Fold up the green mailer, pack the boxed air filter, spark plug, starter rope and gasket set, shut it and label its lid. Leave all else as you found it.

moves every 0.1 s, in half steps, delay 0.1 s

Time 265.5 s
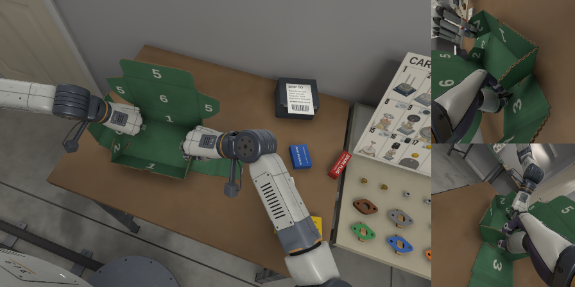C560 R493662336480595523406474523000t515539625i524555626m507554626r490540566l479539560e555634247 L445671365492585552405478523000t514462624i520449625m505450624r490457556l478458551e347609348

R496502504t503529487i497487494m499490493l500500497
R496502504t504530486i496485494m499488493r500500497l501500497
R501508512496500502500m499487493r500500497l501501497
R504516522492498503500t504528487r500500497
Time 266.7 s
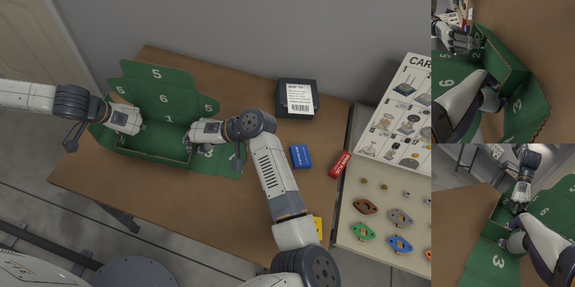C560 R494669344473596502406474523000t516543624i522555626m508555626r490541557l478541552e549637262 L445671365492585552405478523000t514462624i520449625m506450624r490457556l478458551e347609348

R502522502
Rm495484491r499501499l500501499
hold
hold
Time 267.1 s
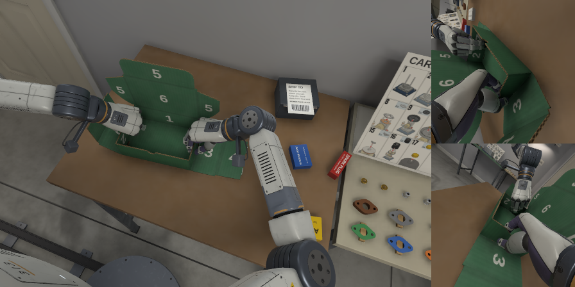C560 R494670344473596500406474523000t517543624i522555626m510555626r490542556l478542551e548637264 L445671365492585552405478523000t514462624i520449625m506450624r490457556l478458551e347609348

L498512502t499485494i500509496m500504498
L498510502t501500500i500501500m500501500
L498504502t500502500i499498500m500498500
R502518500t501524489i498484493m495483490r500501500 L498498502t500504500i500496500m500496500
L499478492t500509499i499488499m500487500r500501502l500501501
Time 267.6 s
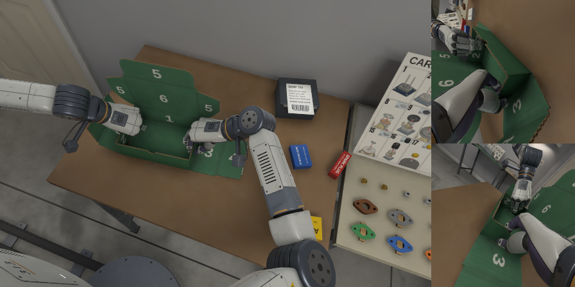C560 R494670344473596500406474523000t517543624i522555626m509555626r490542556l478542551e548637264 L445671365492586551405477523002t514464624i520447626m506448625r490457556l478458551e347609348

L504460480t501520500i501478499m500476500r500501504l500502504
L506446471t501516500i502484499m500481500l500501503
L504446474498500498500i503488500m500488500r500501506l501501505e498472502
L489444487489502489500m500496501l501501504e469468490
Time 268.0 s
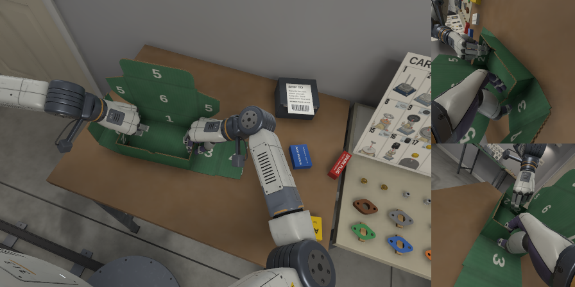C560 R494670344473596501406474523000t517543624i523555626m509555626r490543556l478542551e548637264 L446663360492586551405477523040t514481624i521428625m506426625r490458560l478460555e347606348

L472444502482504477500i502497501r500501505l501501504
L461444511478506470500r500500502
L459444513475506468500t501499500i501500500r500500502
Rt500524489i498485494m496482489 L461444515476506470500
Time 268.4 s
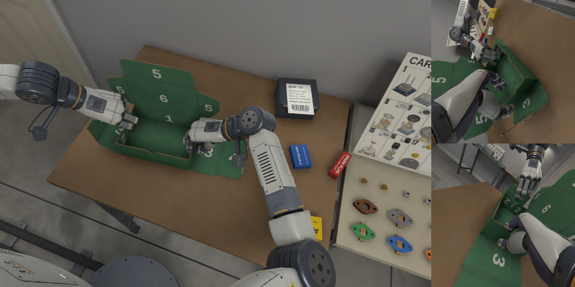C560 R494670344473596501406474523000t517543624i523555626m509555626r490543556l478542551e548637264 L441652359506591541404494527044t514483624i523424626m506424626r490459565l479461559e336601344

L461446515476506470500
L461452513476506470500
Ri496487495m499484490 L459456513475506468500
L459470513475506468500
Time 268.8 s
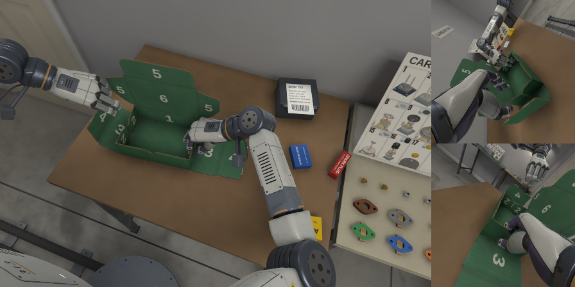C560 R494670344473596501406474523000t516543624i525555626m505555626r490543556l478542551e548637264 L434641361527593526406518530043t515482624i524424625m506424626r490459566l479461559e323600335

L459486515475506468500
Ri497486494m502486492 L461506515473506468500
L461520513475506468500
L461532513475506468500
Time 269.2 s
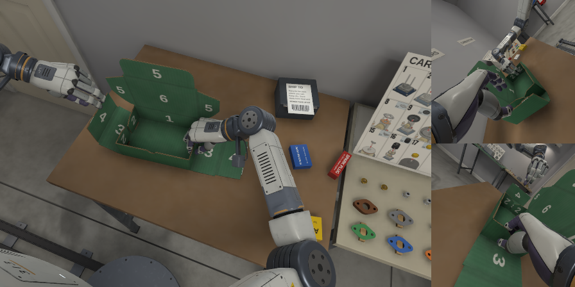C560 R494670344473596501406474523000t516543624i524555626m506555626r490543556l478542551e548637264 L426639363547588510414543529043t515482624i524424625m506424626r490459566l479461559e315604327

Rt499524489m498484490 L461538513476506470500
L463542513476506470500
L463546513477506468500
L467554513477506468500e509562487
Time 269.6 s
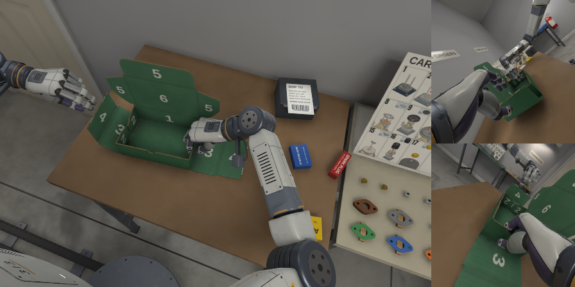C560 R494670344473596501406474523000t516543624i524555626m505555625r490543556l478542551e548637264 L419645364564576494426564523043t515482624i524424625m506424626r490459566l479461559e312611323

Rt499524489m501485491 L475564510478506470500e521590484
L492584505480506476500e537612483
L510592499484504481500e547610482
Rt498524489m505487493 L516570497e537576487
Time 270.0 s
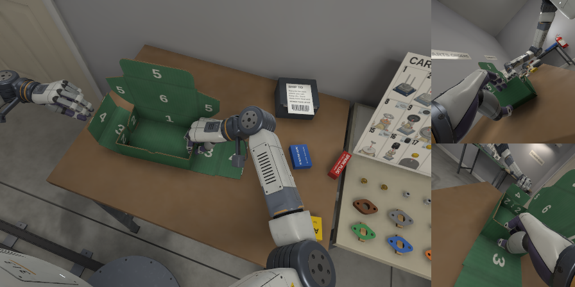C560 R494670344473596501406474523000t516543624i524555626m501554625r490543556l478542551e548637264 L416660365578560481442580515043t515482624i524424625m506424626r490459566l479461559e318632319

L510532499e518532495
Rm502485491 L504504502500500500500
L502502502
Rt497524489m495484490
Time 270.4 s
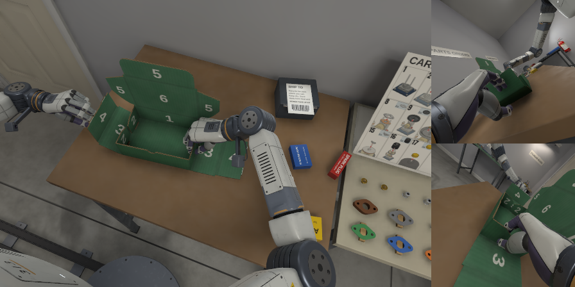C560 R494670345473596501406474523000t516543624i524555626m510555625r490543556l478542550e548637264 L417664364579558480444582514043t515482624i524424625m506424626r490459566l479461559e320636318

L514502499
L536500493e514518499
L555498488e524532498
L563498485e530538496
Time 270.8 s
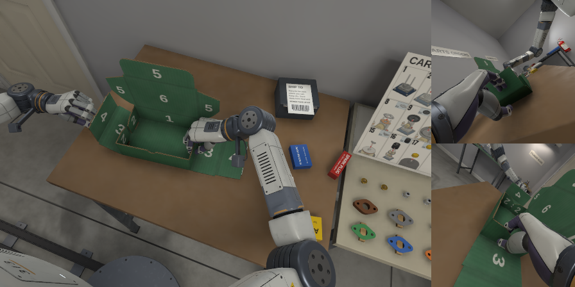C560 R494670345473596501406474523000t516543624i524554626m509555625r490543556l478542550e548637264 L421664363579558480444582514043t515482624i524424625m506424626r490459566l479461559e321637318

L563496485500500504500e526532498
Rt498524489i497488495m496482489 L565488483503500512500i500497501e522520504
Rt501524489i498491496 L563478485506500524500i500497501e514496519
L557470487509500535500
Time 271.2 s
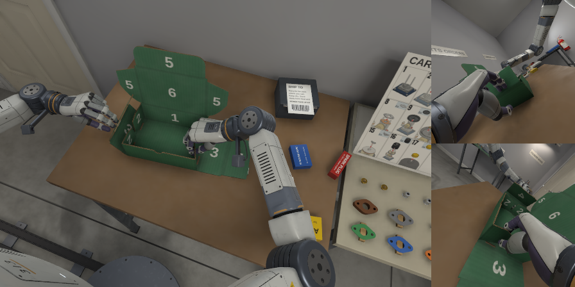C560 R494671344473596500406474523000t512542624i523552625m507557626r490543556l478542550e548637264 L432662360577561481440579515043t515482624i524424625m506424625r490459566l479461559e326643318

Rt504524489m499482489 L551476490509500541500m501499500
L547482490509500541500i500501499m501499500
L542492493509500541500i500501500
Rt505523489m496480488 L535498491511500543500
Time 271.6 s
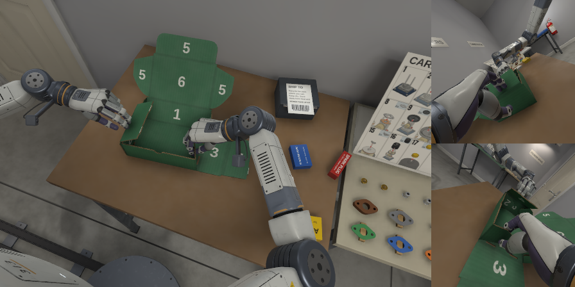C560 R494671344473596499406474523000t512543624i524552625m509557625r490543556l478542550e547637264 L441658358558580485422559519042t515482624i524424625m507426624r490459566l479461559e328636326

L528506494511500543500m500497501
L522516494509500543500m500496501
L520526496510500545500i500496501m500498502
Rt506524490 L518536497510500547500i501494501
